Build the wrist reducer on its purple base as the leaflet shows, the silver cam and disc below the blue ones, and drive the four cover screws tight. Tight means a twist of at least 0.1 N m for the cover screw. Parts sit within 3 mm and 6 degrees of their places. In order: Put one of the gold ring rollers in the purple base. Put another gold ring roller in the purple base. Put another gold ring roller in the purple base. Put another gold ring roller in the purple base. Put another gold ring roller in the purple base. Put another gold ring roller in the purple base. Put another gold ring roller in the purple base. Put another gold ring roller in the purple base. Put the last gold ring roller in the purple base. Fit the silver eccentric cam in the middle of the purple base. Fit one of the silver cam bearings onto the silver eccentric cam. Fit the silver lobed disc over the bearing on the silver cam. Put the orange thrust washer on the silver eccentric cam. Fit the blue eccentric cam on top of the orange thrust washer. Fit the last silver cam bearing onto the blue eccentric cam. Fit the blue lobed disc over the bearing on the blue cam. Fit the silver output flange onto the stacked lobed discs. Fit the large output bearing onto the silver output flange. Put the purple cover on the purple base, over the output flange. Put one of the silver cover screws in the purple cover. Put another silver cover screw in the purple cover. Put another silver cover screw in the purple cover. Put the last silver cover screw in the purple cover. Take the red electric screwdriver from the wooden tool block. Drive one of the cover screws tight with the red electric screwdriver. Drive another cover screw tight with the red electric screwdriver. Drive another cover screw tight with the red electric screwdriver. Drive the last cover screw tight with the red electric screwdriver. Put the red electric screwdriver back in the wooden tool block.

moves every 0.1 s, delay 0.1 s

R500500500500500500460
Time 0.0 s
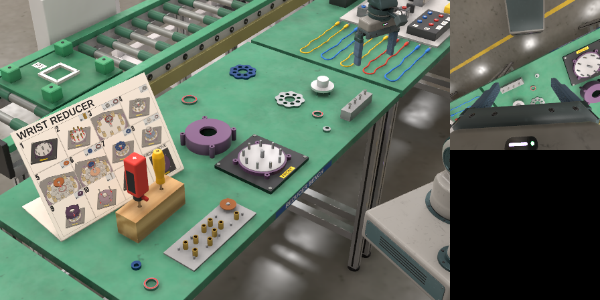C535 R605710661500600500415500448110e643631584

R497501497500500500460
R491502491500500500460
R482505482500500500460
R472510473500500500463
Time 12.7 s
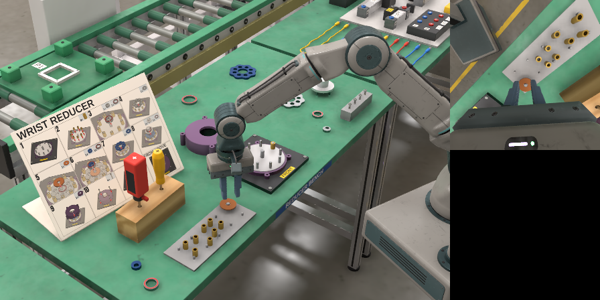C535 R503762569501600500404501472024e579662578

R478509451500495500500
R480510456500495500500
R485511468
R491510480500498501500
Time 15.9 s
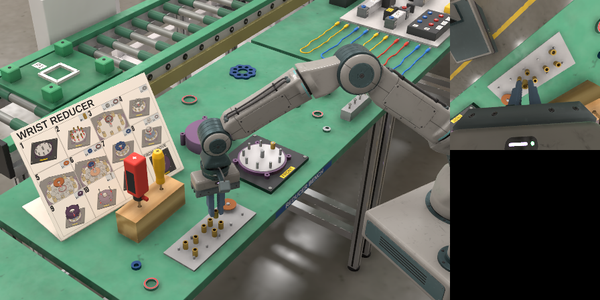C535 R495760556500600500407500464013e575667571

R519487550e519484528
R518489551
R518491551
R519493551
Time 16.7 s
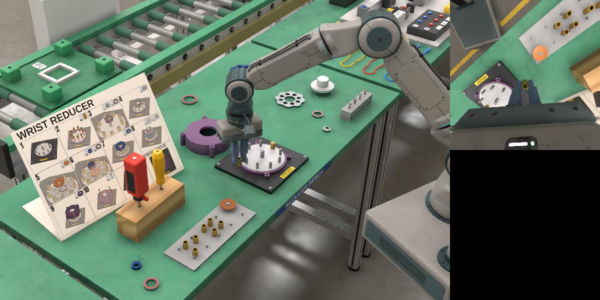C535 R510752598500600500407500464013e589656591

R518502552
R519503551
R519506551
R518510550
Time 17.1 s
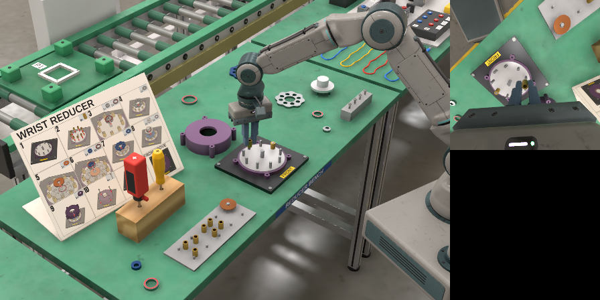C535 R518753620500600500407500464013e594656600

R516516547
R514520540
R510519526500500500500
R505517512
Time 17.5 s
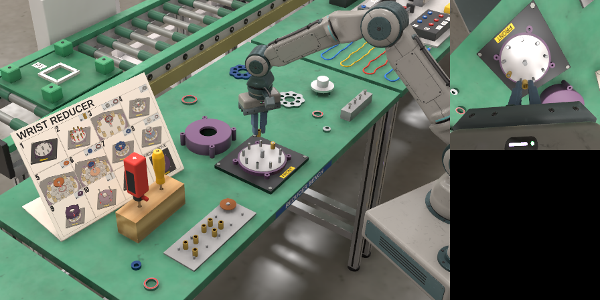C535 R524758639500600500407500464013e596659609

R501510503
hold
hold
hold
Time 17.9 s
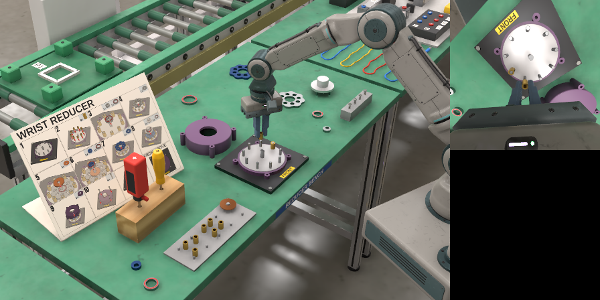C535 R525763642500600500407500464013e595661611

hold
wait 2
R501503500
R501506500
R501508500
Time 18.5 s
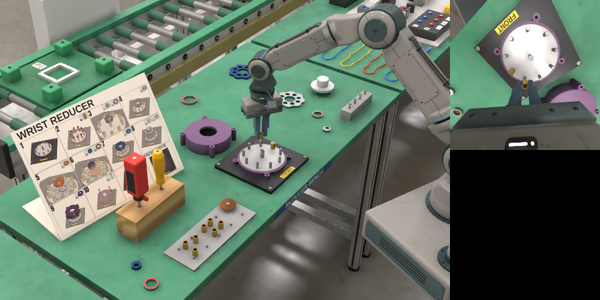C535 R525764642500600500407500464013e595661611

R500507500
R500504500
hold
hold
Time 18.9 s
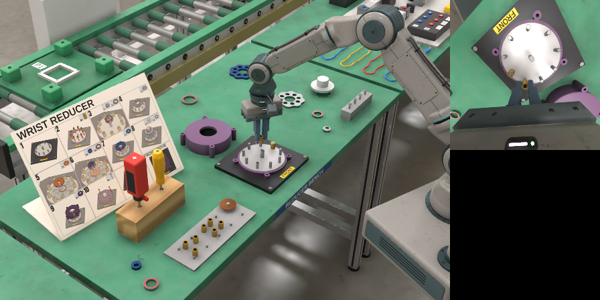C535 R526766642500600500407500464013e595662612

R500502500
R500504500
R500507501
R500508501
R501508501
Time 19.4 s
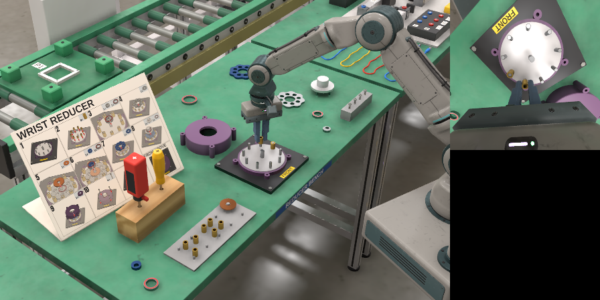C535 R525768642500600500407500464013e594663612

R501505501
R500503501
R500501501500500500510
R500500501500500500508
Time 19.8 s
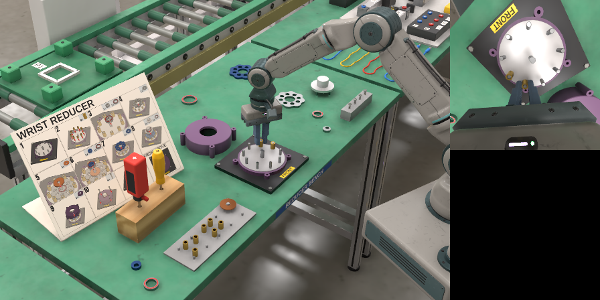C535 R525770642500600500407500464013e593664613

R500499500
R500492499
R499485496500500500503
R493482482500499500500
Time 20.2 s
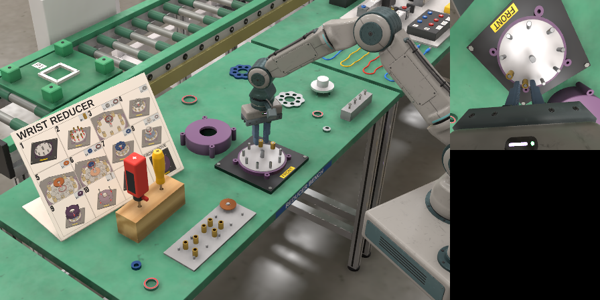C535 R526769642500600500407500464021e594664613

R486484465500498500500
R480488453500498500500e494493481
R479492449500498500500
R480496449500497500500
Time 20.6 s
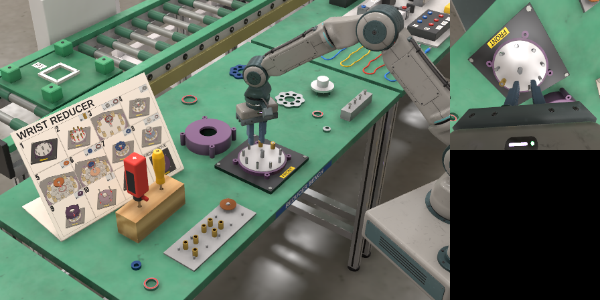C535 R520763630500600500408500462024e593660606

R479497448500497500500
R479497447500498500500
R479498448500498500500
R479499448500497500500
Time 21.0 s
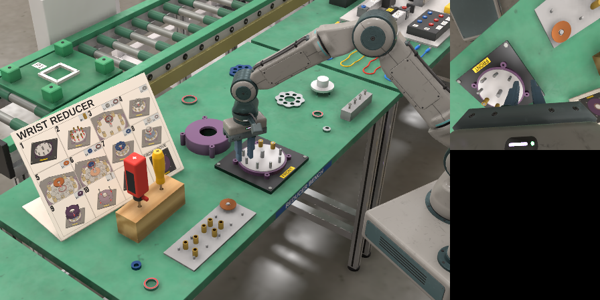C535 R512761608500600500409500459024e588660597

R479500448
R479501448499498500500
R479501448499497500500
R479502448500497500500
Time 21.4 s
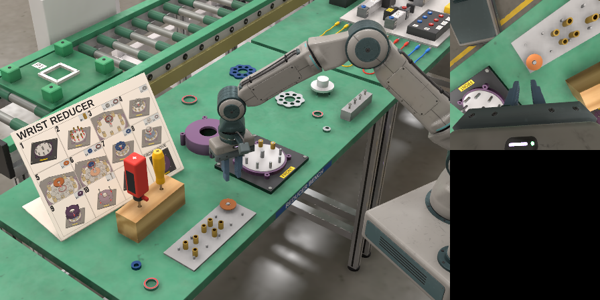C535 R503761587500600500410500456024e581662587

R480503448500498500500
R479503448500498501500
R479504448500498500500
R479506448500497500500
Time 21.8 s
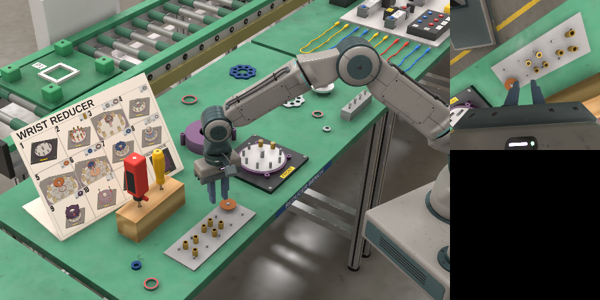C535 R495762565500600500412500452024e574668577

R479507449500497500500
R480508451500498501500
R482510455500498501500
R487511467
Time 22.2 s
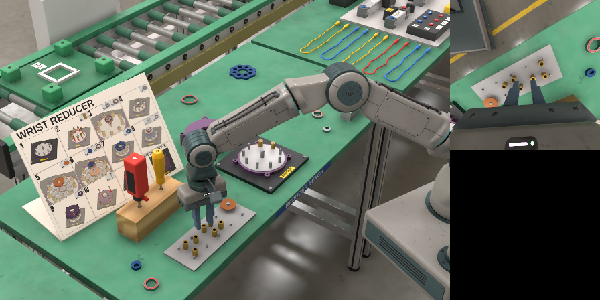C535 R486765544500600500414500449024e567679564

R492510480500499500500
R496505491
R499502497
hold
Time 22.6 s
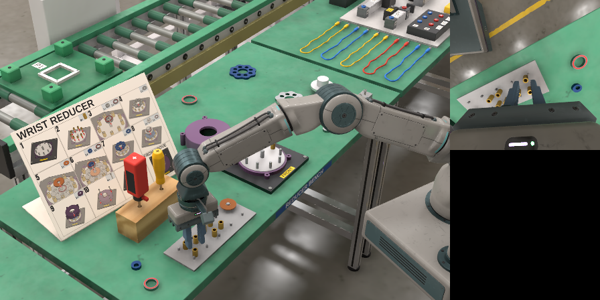C535 R482769533501600500415501448024e563687558

hold
hold
hold
R500503500
R500506501
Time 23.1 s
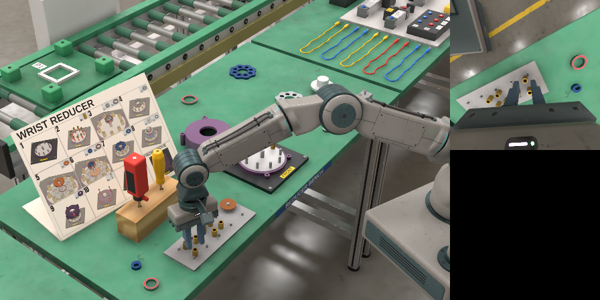C535 R482769533500600500415500448024e563686558

R500511501
R500513501
R501512500
R501509500
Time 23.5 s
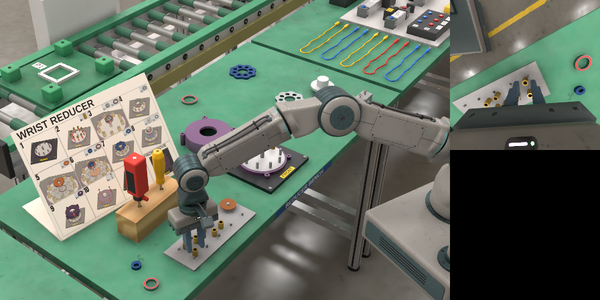C535 R482773534500600500415500448024e563688558

R501505500
R500502500
hold
hold
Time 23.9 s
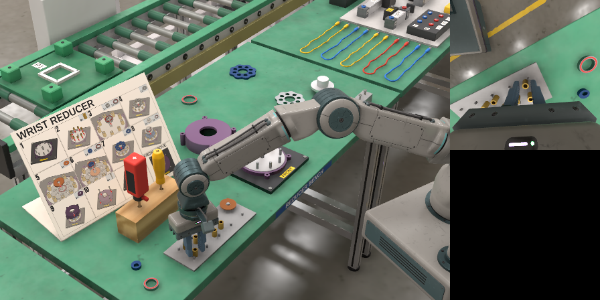C535 R482775534500600500415500448024e562689558

R500499500500500500476
hold
hold
hold
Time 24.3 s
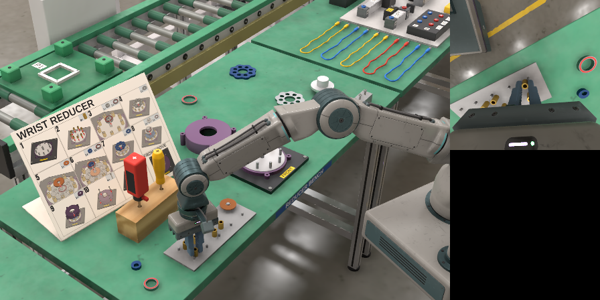C535 R482775533500600500415500448013e562689558

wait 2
R500492500
R502484503
R509478514e509478515
R517478528
R523480540
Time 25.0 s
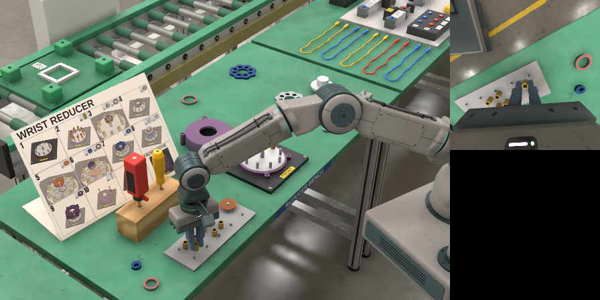C535 R484770535500600500415500448013e564685560

R527485544
R528489546
R528491548
R529492548
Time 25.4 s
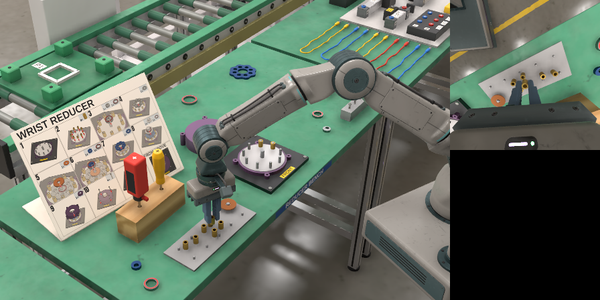C535 R494763553500600500415500448013e572670571

R529493548
R529494548
R528495548
R529495548
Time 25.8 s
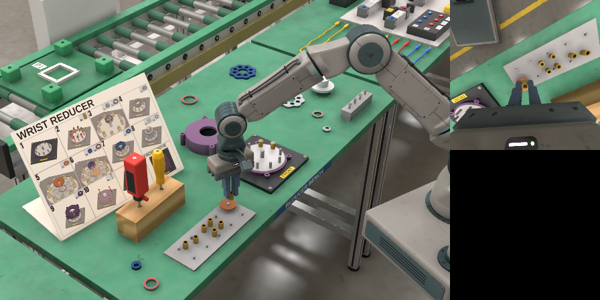C535 R505761573500600500415500448013e582660582

R529496548
R529497548
R528497548499500500500
R528498548
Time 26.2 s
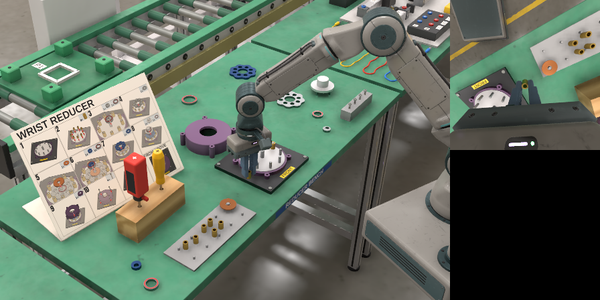C535 R517759593500600500415500448013e591654590

R529499548
R529501548
R528501547e518497521
R527504546
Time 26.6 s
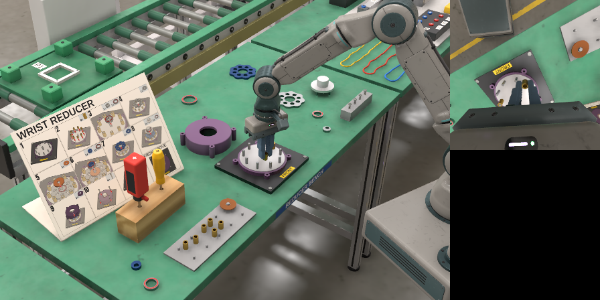C535 R529759613500600499415500448013e600651598

R525506542
R518509530
R510510517
R504507507
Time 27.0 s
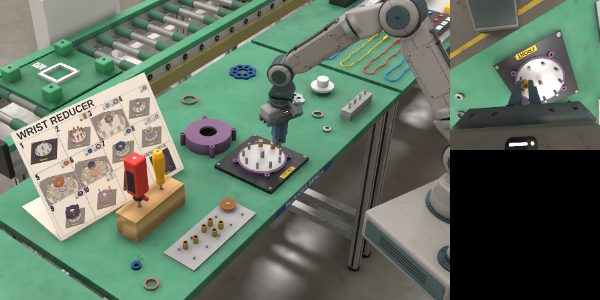C535 R539761630500600499415499448013e605651606

hold
hold
R500500499
hold
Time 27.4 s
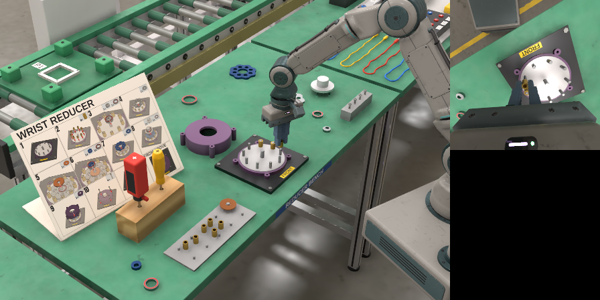C535 R540763632500600500415500448013e605651607

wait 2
R500503500
R500506500
R500508500
R500507499
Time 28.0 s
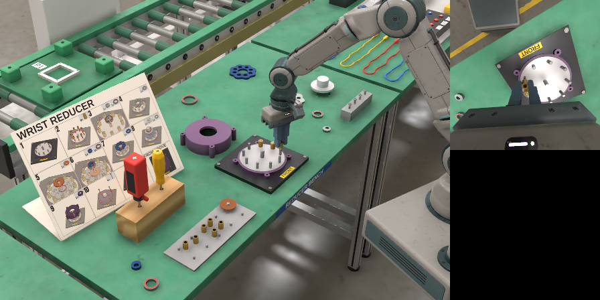C535 R539764632500600500415500448013e604652607

R501504499
hold
R500500500
hold
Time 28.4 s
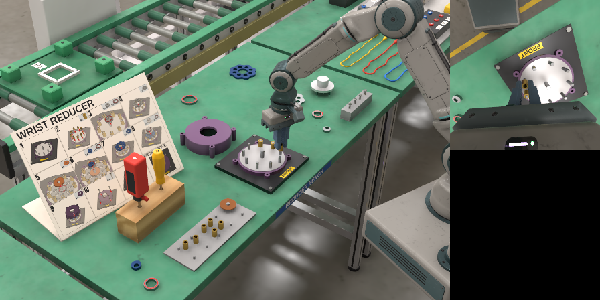C535 R540766632500600500415500448013e604653608

hold
R500502500
R501504500
R501507500
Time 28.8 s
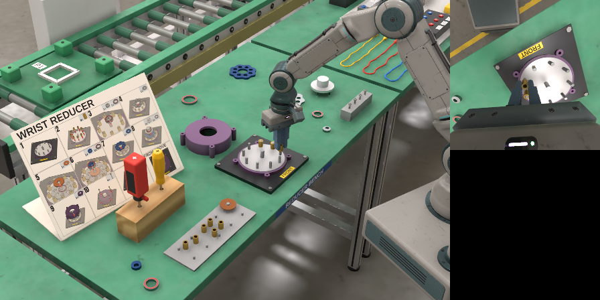C535 R540767632500600500415500448013e603653608

R501508500
R501507500
R501505500
R501503500
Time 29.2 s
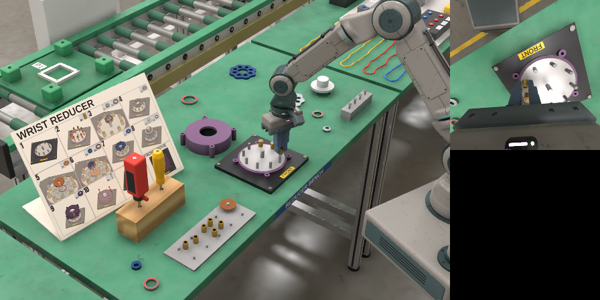C535 R540770632500600500415500448013e602654608

R501502500500500500510
R501501500500500500508
R500498500
R500492500
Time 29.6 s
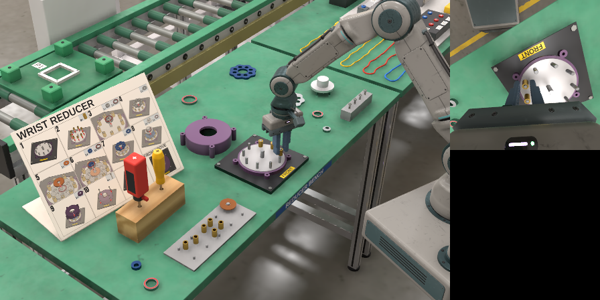C535 R540770632500600500415500448021e602654609

R498485497500499500503
R490482485500494500500
R479483470500489500500
R472488459500486500500
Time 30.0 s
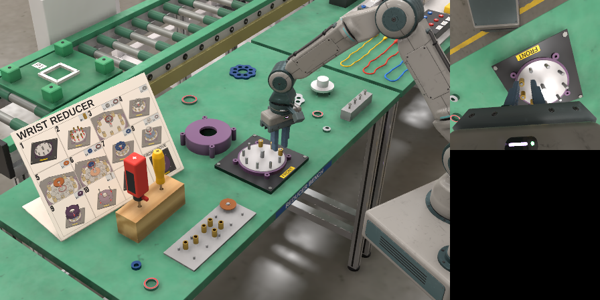C535 R537765628500600500418500443024e603652607

R470492455500485500500
R469495454500484500500
R469497453500484500500
R469498453500484500500
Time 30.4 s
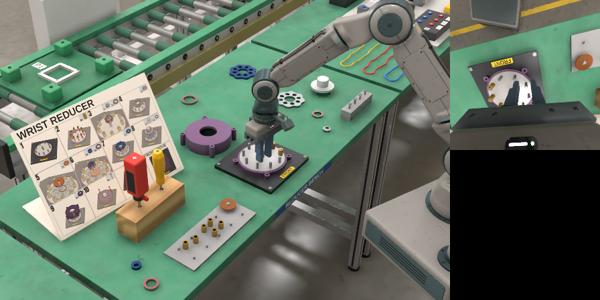C535 R525761609500600500432500427024e598653600

R469499454500484500500
R469500454500484500500
R469501454500484500500e477516488
R469501454500483500500
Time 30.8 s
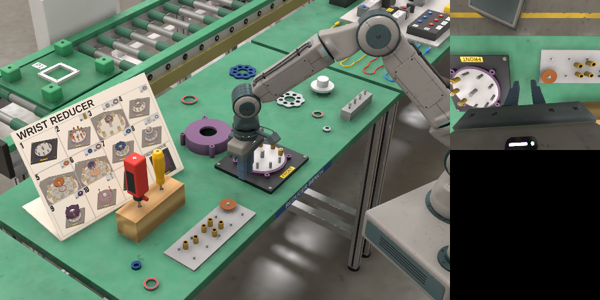C535 R512761589500600500451500413024e589657594

R469502454500484501500
R469504453500484501500
R469505453500484500500
R469506454499484500500
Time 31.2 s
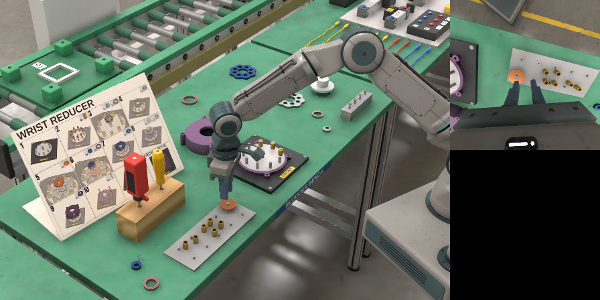C535 R499762570500600500472500404024e579665587

R469507455500484500500
R471508457500485501500
R473510460500486501500
R480511471500490501500
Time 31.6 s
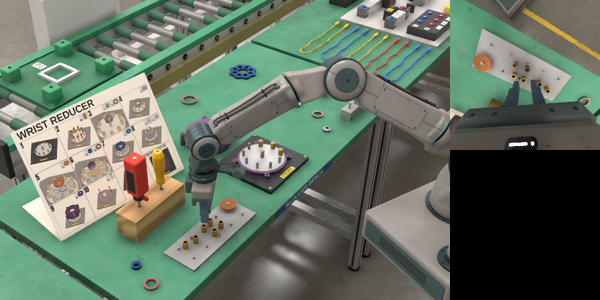C535 R487765552500600500494500400024e568678577

R488511482500494500500
R495506493
hold
R500499501500500501500
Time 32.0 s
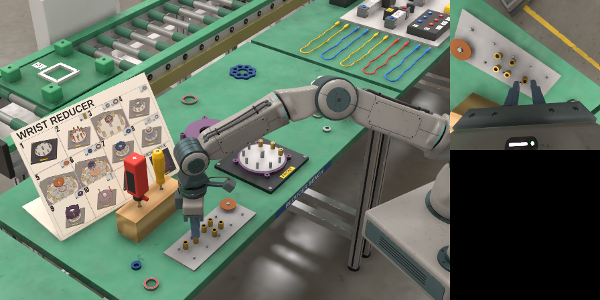C535 R482769545501600500502500400024e563687570

hold
hold
hold
R500503500
R500507500
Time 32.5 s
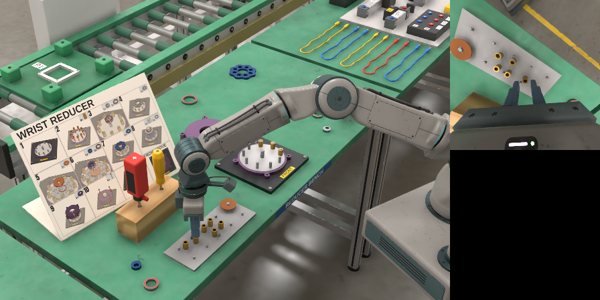C535 R482769545500600500502500400024e563686571

R500512500
R500514500
R500512500
R500509500
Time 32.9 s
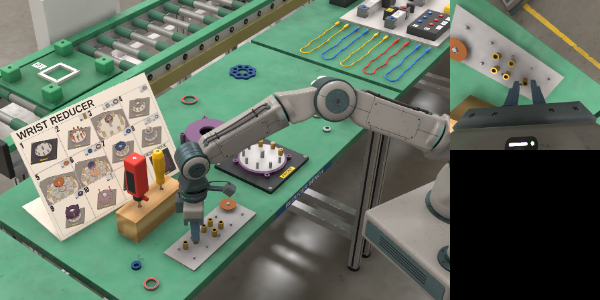C535 R482773545500600500502500400024e562688570

hold
hold
hold
R500500500500500500476
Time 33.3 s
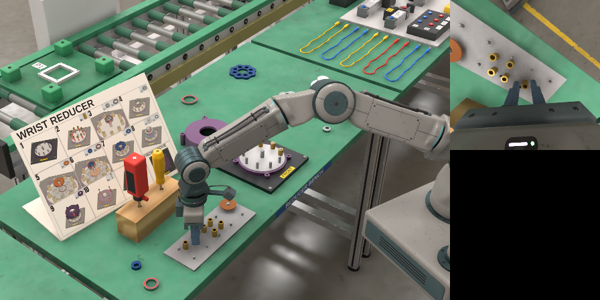C535 R482775545500600500502500400024e562689570

hold
hold
hold
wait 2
R500492501
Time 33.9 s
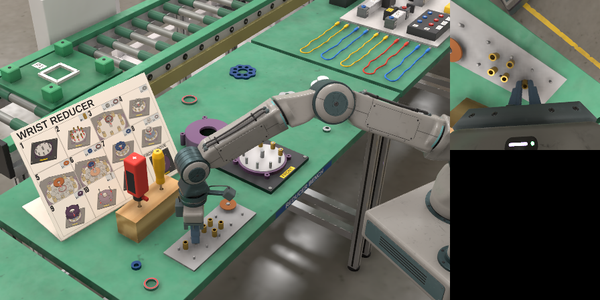C535 R482775545500600500502500400012e562689570

R501484503
R505478514
R511477528
R516480541e516475531
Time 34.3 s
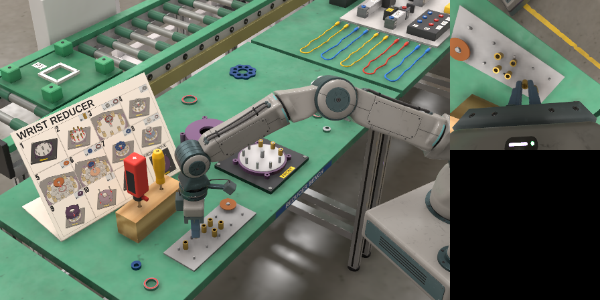C535 R483770547500600500502500400012e563686572

R519484547
R519489550
R519491550
R520492551
